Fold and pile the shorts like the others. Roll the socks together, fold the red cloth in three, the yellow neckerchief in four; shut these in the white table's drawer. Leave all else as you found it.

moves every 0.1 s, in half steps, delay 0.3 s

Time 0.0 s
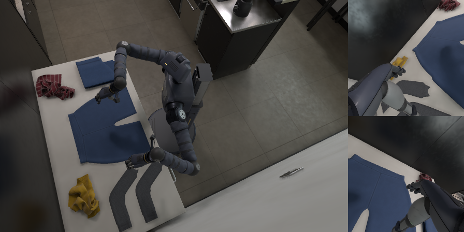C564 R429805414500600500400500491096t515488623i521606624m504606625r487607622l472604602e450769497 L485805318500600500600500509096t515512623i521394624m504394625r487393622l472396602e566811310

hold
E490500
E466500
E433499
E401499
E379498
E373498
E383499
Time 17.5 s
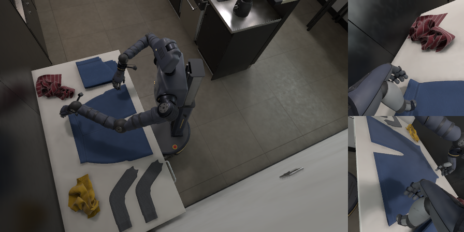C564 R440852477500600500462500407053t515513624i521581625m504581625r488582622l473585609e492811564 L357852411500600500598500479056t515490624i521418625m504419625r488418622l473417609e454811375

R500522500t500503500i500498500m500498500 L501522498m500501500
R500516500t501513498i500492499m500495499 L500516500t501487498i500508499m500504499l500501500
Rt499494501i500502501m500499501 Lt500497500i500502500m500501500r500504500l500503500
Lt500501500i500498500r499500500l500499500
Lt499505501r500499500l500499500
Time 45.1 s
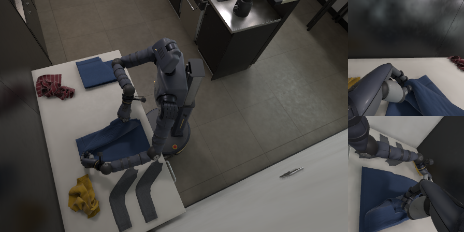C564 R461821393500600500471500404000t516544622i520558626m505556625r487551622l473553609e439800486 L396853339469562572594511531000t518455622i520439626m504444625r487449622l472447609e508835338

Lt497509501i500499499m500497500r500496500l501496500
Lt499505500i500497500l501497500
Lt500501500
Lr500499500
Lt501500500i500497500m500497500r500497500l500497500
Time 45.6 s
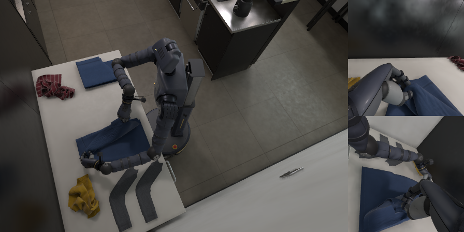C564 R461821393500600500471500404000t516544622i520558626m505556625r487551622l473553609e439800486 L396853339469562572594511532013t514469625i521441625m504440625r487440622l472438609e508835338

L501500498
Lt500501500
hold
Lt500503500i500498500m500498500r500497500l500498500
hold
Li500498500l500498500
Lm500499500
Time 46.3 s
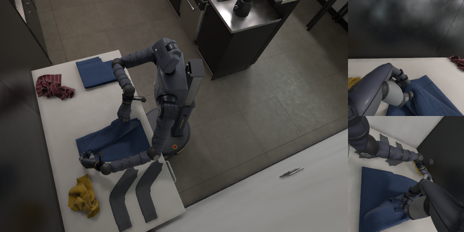C564 R461821393500600500471500404000t516544622i520558626m505556625r487551622l473553609e439800486 L396853339469562572594511532019t515470625i521436625m504436625r487436622l472434609e508835338

Lt500502500i500497500m500497500r500498500l500497500
hold
hold
L503500499
Lt500503500i500498500m500498500r500497500l500498500
hold
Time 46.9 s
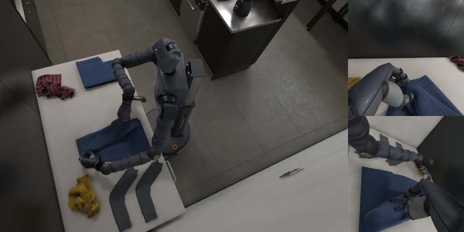C564 R461821393500600500471500404000t516544622i520558626m505556625r487551622l473553609e439800486 L396853339469562572594511532027t515474625i521432625m504432625r487432622l472430609e508835338

Lm500498500l500498500
hold
Lt500502500i500497500m500498500r500498500l500497500
L501498498t500503500m500498500
L501498496m500498500
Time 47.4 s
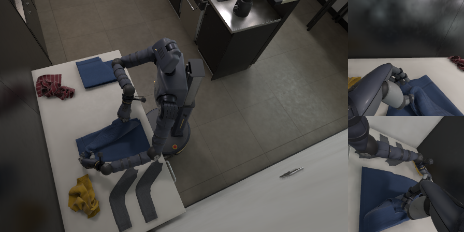C564 R461821393500600500471500404000t516544622i520558626m505556625r487551622l473553609e439800486 L396853339469562572594511532032t515477625i521430625m504429625r487429622l472427609e508835338

L502496494t500504500i500497500m500496500r500497500l500497500
L505494491t500502500m500497500
L507492488498502499500t500504500i500496500m500496500r500495500l500496500
L508490484496502499500i500498500m500498500r500498500
L509486482496500499500t500505500i500496500m500496500r500496500l500495500
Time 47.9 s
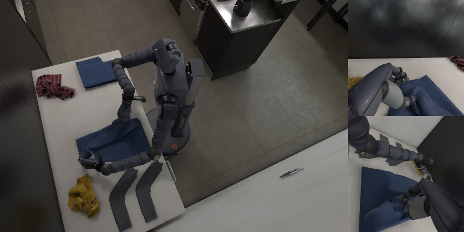C564 R461821393500600500471500404000t516544622i520558626m505556625r487551622l473553609e439800486 L396852338469562572594511532040t515480625i521426625m504426625r487426622l472423609e508835338

L511484481496500499500t500502500i500498500m500498500r500498500l500498500
L513482481496500499500t500505500i500495500m500495500r500495500l500496500
L513480481496500499500t500502500i500498500m500498500r501498500l500498500
L511480483495500496500t500505500i500495500m500495500r501495500l500495500
L510478485495500496500t500503500i500497500m500498500r500498500l500498500
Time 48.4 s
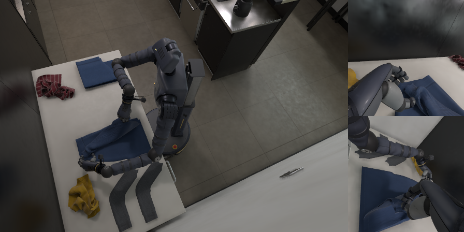C564 R461821393500600500471500404000t516544622i520558626m505556625r487551622l473553609e439800486 L399849333470564570595511530049t515485625i521421625m504421625r487421622l472418609e510833335

L514474486493500497500t501504500i500496500m500496500r500496500l500497500
L517470489491500497500
L520464492485500494500t500502500i500498500r500497500
L523458496481500493500t500502500i500498500m500498500r500498500l501499500
L526452499478500490500l500499500
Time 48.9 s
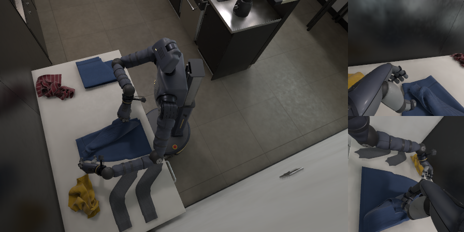C564 R461821393500600500471500404000t516544622i520558626m505556625r487551622l473553609e439800486 L403843328472570566595510530061t515491625i521415625m504415625r488415622l472412609e513829329

L528446500476500489500t500502500i500498500m500498500r500498500l500498500
L533442502473500488500
L535438504469500486500t500502500i500498500m500498500r500498500l500498500
L536434507467502486500
L538432508465502485500t500502500
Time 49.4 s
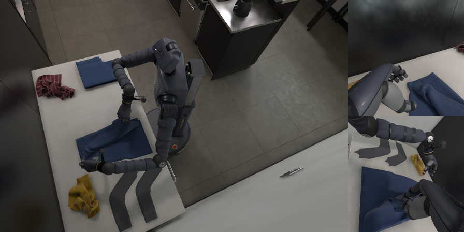C564 R461821393500600500471500404000t516544622i520558626m505556625r487551622l473553609e439800486 L409832327477582552595508529065t515493625i521413625m504413625r488412622l472410609e517823323

L536436507469500486500
L530446507473500488500m500499500r500499500l500498499
L521458506480502490500
L516470504486500493500
L509484503493500495500
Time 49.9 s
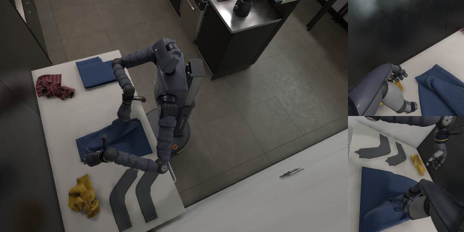C564 R461821393500600500471500404000t516544622i520558626m505556625r487551622l473553609e439800486 L420814328490597523596504527069t515495625i522412625m504411625r488411622l473411609e519806311

L504494501
hold
hold
R504504495502498501500
R508506490
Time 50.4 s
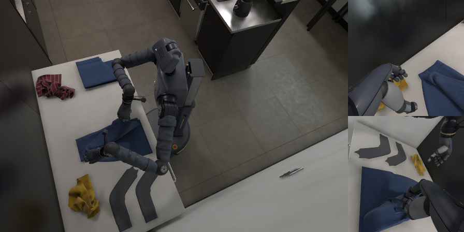C564 R461821393500600500471500404000t516544622i520558626m505556625r487551622l473553609e439800486 L422810328493598516596502526069t515495625i522412625m504411625r488410622l473412610e518801309

R512510485506496502500
R516514480507494503500e498480471
R519518473509492503500e491458467
R522520470509490503500e493452461
R524522469509490503500e497454456
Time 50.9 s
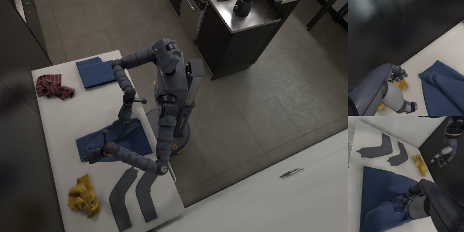C564 R464824390499600504474504404000t516544622i520558626m505556625r487551622l473553609e439798482 L422810328493598516596502526069t515495625i522412625m504411625r488410622l473412610e518801309

R524522469509492503500e500454455
R521520472509492503500e503458456
R515516476507494503500e507476464
R513512483506496502500
R509508488504496501500
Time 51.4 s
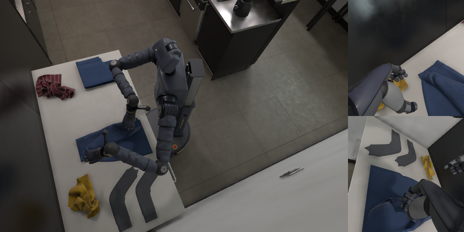C564 R469829382495599512481511402000t516544622i520558626m505556625r487551622l473553609e438788473 L422810328493598516596502526069t515495625i522412625m504411625r488410622l473412610e518802309

R504504495
hold
hold
hold
hold
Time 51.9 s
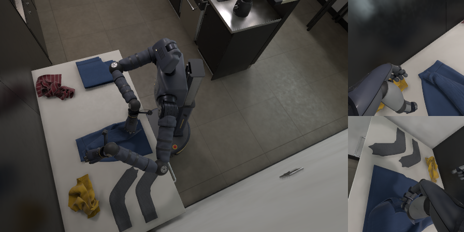C564 R471831379493598516484515402000t516544622i520558626m505556625r487551622l473553609e440785466 L422810328493598516596502526069t515495625i522412625m504411625r488410622l473412610e518802309

B500500501
R499500502 L503500499 B500500502
L503500497 B500500504
R499498502 L506498496500498500500 B500500506
R497498503500502500500 L507498494 B500500507
R496500505 L506500496 B500500507
R495500507500502500500 L503500497 B500500508
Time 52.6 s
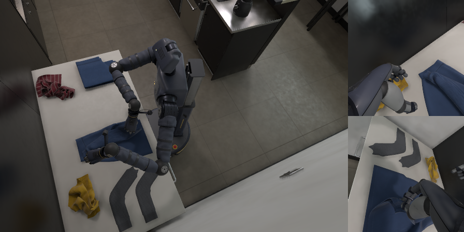C564 R471831379493598516484515402000t516544622i520558626m505556625r487551622l473553609e440785466 L423810327493598516596502527069t515495625i522412625m504411625r488410622l473412610e519802309

R493500506500504500500 L503500497 B500500510
R493498508 L506500496498498499500 B500500511
R493500508500504500500 L506500496 B500500512
R491500511500504500500 L503498497500498500500 B500500513
R488500512500504500500 L503498497 B500500514
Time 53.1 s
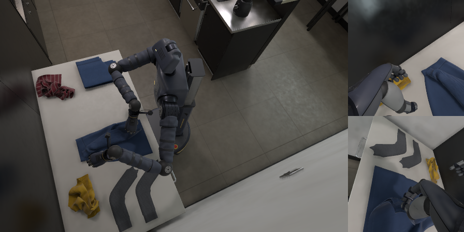C564 R472831378493599516485515402000t516544622i520558626m505556625r487551622l473553609e438785464 L428810323493598516595502530069t515495625i522412625m504411625r488410622l473412610e524802308

R488498512500504500500 L505500498 B500500515
R488498512500506500500 L505500498 B500500516
R487500514500506500500 L504500495 B500500517
R487500514500506500500 L504500495500498500500 B500500518
R486500515500506500500 L504500497 B500500519
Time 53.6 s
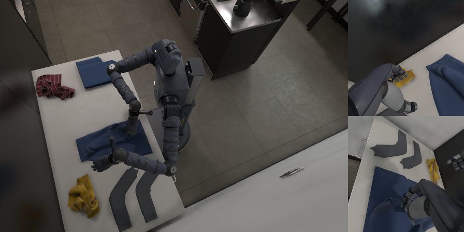C564 R473831378493599516487515402000t516544622i520558626m505556625r487551622l473553609e436785462 L435810317492598515593502536069t515495625i522412625m504411625r488410622l473412610e532802308

R485498517500508500500 L505500498 B500500520
R484500517500508500500 B500500520
R483500518502508501500 L503500499 B500500521
R482500520502508501500 L503498499 B500500522
R482498519500508500500 L504498498500498500500 B500500523
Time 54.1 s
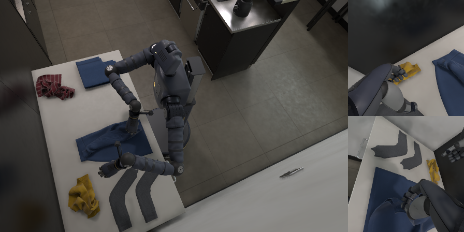C564 R473831377493599515487514402000t516544622i520558626m505556625r487551622l473553609e433786460 L445810309491598515590502544069t515495625i522412625m504411625r488410622l473412610e542802308

R481500519500508500500 L504500498 B500500523
R480500520500508500500 L503500499 B500500523
R478500522500510500500 B500500524
R478500521500510500500 L503500499 B500500524
R479500522500508500500 B500500525
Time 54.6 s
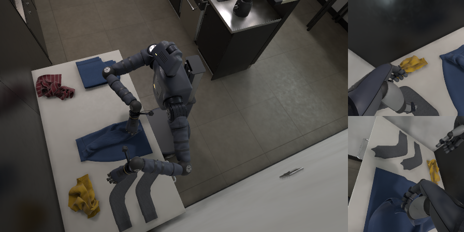C564 R474831377492598516488515402000t516544622i520558626m505556625r487551622l473553609e429786456 L457810301489598514586502551069t515495625i522412625m504411625r488410622l473412610e554803309

R479500522500508500500 L503500500 B500500525
R478500521500510500500e489492524 Le498508503 B500500525
R478498524500510500500 B500500525
R477498525500510500500 L500498500 B500500526
R477500523501510498500 B500500526
